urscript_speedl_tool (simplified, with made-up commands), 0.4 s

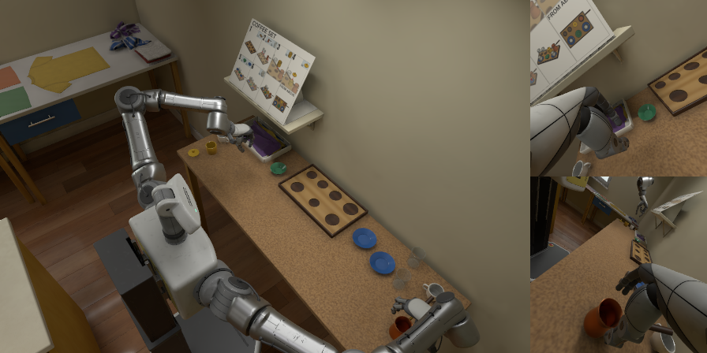R 446 1253 491, -3 100 6, -50 -7 87, 76, tips 11 5 134, 25 97 135, 7 98 135, -11 44 71. L -99 1146 1227, 6 100 6, -74 8 -67, 13, tips 15 -30 134, 16 -72 136, 7 -47 80, -11 -44 72. Base. Camera 1360, -1 74 68, 100 1 0

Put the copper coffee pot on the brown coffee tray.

right: speedl(in_tool([0.000, -0.003, 0.069, 0.00, 0.00, 0.00]), a=5)
right: rq_move(66)
right: set_thumb([0.000, 0.000, 0.000])
right: set_index([0.000, 0.000, 0.000])
right: set_middle([0.000, 0.000, 0.000])
right: set_ring([0.000, 0.000, 0.000])
left: speedl(in_tool([0.000, 0.000, 0.000, 0.00, 0.00, 0.00]), a=5)
left: rq_move(223)
left: set_thumb([0.000, 0.000, 0.000])
left: set_index([0.000, 0.000, 0.000])
left: set_middle([0.000, 0.000, 0.000])
left: set_ring([0.000, 0.000, 0.000])
set_base([0.000, 0.000, 0.000])
